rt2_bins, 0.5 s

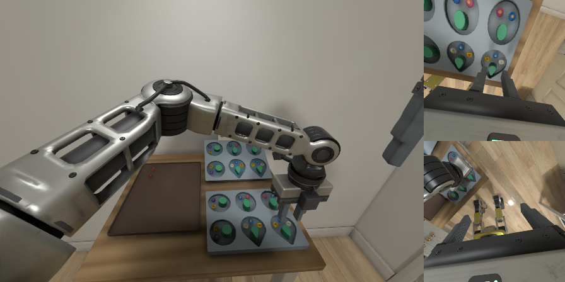R 344 -138 334, 0 0 -100, 0 -100 0, 110. L 444 -22 66, 0 0 -100, 50 -86 0, 32. Base. Camera 121 40 431, 78 39 -49, 44 -90 0

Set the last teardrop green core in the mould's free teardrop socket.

0 128 128 128 128 128 128 0 163 136 174 128 128 128 181 128 128 128
